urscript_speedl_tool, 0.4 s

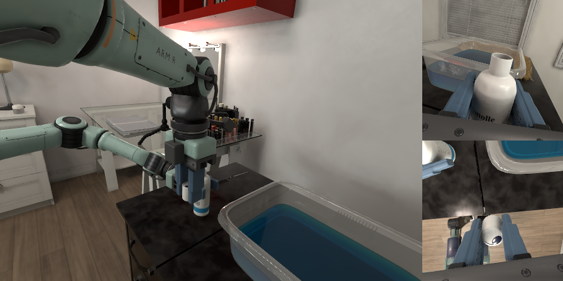R -33 243 371, 0 100 1, 70 0 -71, 28. L 6 319 506, 78 0 -62, -62 0 -78, 48. Camera 1196, 2 33 94, 100 -5 0

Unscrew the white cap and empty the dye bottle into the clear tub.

speedl(in_tool([-0.102, 0.088, 0.005, 0.00, 0.00, 0.25]), a=5) # right
rq_move(193) # right
speedl(in_tool([0.116, -0.027, 0.049, 0.41, -0.02, 0.21]), a=5) # left
rq_move(137) # left
